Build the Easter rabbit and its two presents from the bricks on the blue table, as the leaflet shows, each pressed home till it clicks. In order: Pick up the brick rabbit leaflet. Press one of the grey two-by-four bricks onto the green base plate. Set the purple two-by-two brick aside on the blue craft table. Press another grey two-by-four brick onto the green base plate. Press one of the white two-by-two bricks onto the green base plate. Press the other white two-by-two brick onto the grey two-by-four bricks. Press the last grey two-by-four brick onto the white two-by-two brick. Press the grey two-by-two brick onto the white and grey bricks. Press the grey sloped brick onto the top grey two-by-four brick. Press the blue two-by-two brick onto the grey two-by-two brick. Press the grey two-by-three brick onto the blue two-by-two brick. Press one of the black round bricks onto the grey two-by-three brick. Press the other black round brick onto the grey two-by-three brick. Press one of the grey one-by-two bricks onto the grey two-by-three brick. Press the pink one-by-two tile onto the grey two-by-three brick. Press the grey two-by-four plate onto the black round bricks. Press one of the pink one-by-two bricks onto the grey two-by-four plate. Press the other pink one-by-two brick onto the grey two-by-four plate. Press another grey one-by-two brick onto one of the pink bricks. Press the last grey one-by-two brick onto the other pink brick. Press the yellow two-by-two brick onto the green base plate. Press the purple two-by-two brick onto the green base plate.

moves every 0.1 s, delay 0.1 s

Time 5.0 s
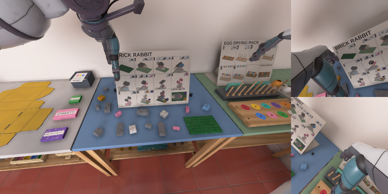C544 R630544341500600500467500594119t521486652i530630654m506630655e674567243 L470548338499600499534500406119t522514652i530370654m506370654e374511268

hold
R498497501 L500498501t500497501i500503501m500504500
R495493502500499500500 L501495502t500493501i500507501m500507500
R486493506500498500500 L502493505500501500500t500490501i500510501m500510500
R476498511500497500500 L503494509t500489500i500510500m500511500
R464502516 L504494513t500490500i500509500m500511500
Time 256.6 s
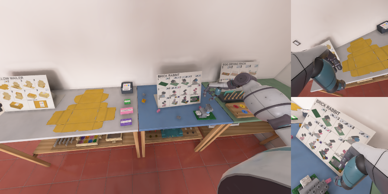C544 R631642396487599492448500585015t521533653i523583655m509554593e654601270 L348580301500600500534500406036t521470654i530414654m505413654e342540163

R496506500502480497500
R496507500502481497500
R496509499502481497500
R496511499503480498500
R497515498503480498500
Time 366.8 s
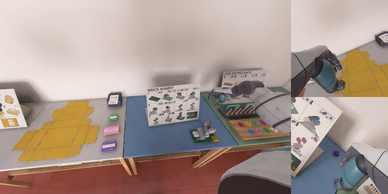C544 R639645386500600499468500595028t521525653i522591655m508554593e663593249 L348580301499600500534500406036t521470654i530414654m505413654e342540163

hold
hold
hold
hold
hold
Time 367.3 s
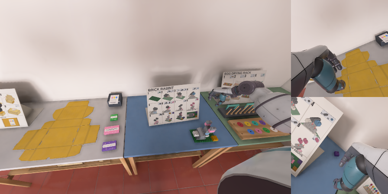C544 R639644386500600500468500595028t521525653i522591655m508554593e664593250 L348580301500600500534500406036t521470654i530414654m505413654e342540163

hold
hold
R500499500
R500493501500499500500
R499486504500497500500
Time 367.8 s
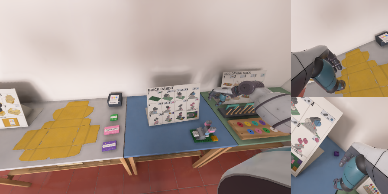C544 R639644386500600500468500595028t521525653i522591655m508554593e664593250 L348580301500600500534500406036t521470654i530414654m505413654e342541163

R495483513500493500500
R491487523500490500500
R489495530499489500500e502475536
R489503531499490500500e502471537
R489506530500490500500e498477536
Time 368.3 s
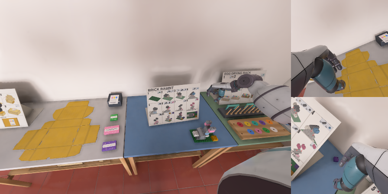C544 R635639395500600499455501589027t521525653i522591655m508554593e665583264 L348580301500600500534500406036t521470654i530414654m505413654e342541163

R490507527501491501500e494488533
R491505526501492501500e489501530
R492507524500492500500e485510528
R491508524501492500500e482516528
R490509526501491500500e476524529
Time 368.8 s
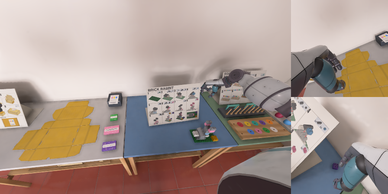C544 R631642408500600499442501581027t521525653i522591655m508554593e659583280 L348580301499600500534500406036t521470654i530414654m505413654e342540163

R489513528501491500500e467535533
R488514531500491500500e459538538
R488518531500490499500e454535540
R488526530500490499500e455525541
R490534525500491499500
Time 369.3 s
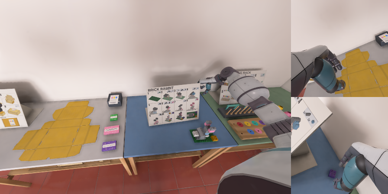C544 R625649422499600499429500570027t521525653i522591655m508554593e639599298 L348580301499600500534500406036t521470654i530414654m505413654e342541163

R494534517500493499500
R498531508501495499500
R500525502
R501517500
R501508500500500499500
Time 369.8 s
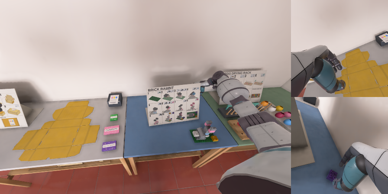C544 R622664428499600499423500563027t521525653i522591655m508554593e629602306 L348580301500600500534500406036t521470654i530414654m505413654e342541163

hold
hold
hold
R499500498
R499501497
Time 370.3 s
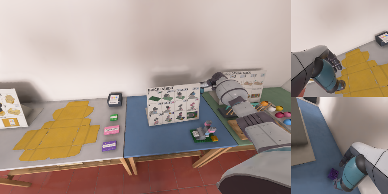C544 R623666428500600499423500563027t521525653i522591655m508554593e629602306 L348580301500600500534500406036t521470654i530414654m505413654e342540163

R498503497
R499505498500500501500
R499509499
R500513500t500502500i500497500
R500514500t500505500i501493500
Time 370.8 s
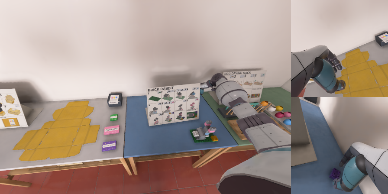C544 R622668427499600499423500563027t521525653i522591655m508554593e629604305 L348580301500600500534500406036t521470654i530414654m505413654e342541163

R499511500t500508500i501490500
Rt500510500i501489500
Rt500511500i501493500
Rt500500499i500498500
Rt501508497i502488496m500500498
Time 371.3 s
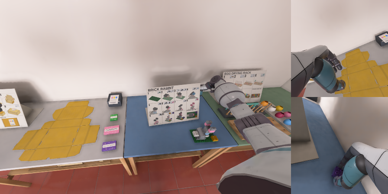C544 R622672427499600499423500563014t521534654i523582656m508554593e628605305 L348580301500600500534500406036t521470654i530414654m505413654e342541163

Rt502518495i503478493m501499496
Rt503526492i504473490
Rt503527492i504475491m500500496
Rt503528492i504474491m500500496
Rm500500496
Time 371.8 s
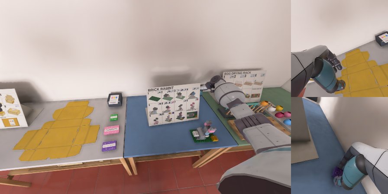C544 R622672427499600499423500563013t521534653i523579655m509554588e628605305 L348580301500600500534500406036t521470654i530414654m505413654e342541163

R500497500500501500500m500500496
R500490500
R501485493500504500500t504526492m500500496
R502485482500507500500
R503489470499509500500m500501497
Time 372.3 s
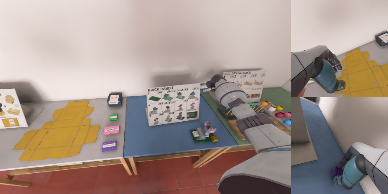C544 R622668425500600499425500566012t521534653i523580655m509554582e633605299 L348580301500600500534500406036t521470654i530414654m505413654e342540163

R503490463500510501500
R503491459500510501500e530506449
R502493456500509501500m500501499e518517448
R502493455499510501500e505529449
R503495451499511501500e497535446
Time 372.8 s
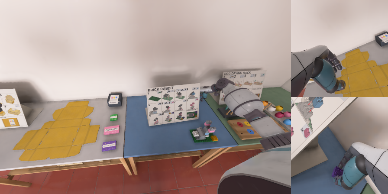C544 R623663407500600500437500578013t521534653i523579655m509555579e645611275 L348580301500600500534500406036t521470654i530414654m505413654e342541163

R505495447499513500500e500528441
R505496444499515500500e504519438
R504497443499516500500e503515437
R502500443499516500500
R500501444500516499500
